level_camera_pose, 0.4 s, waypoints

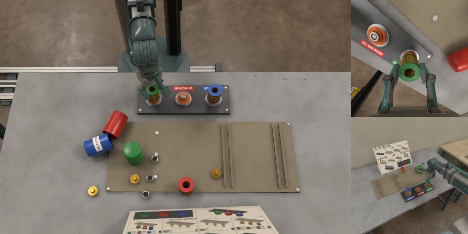R -103 1087 608, 0 100 0, -77 0 -64, 47. Base. Camera 1167, -2 91 42, 100 2 0
R474772402500600500423500436047 B500500500

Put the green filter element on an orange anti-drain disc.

R474774402500600500423500436042
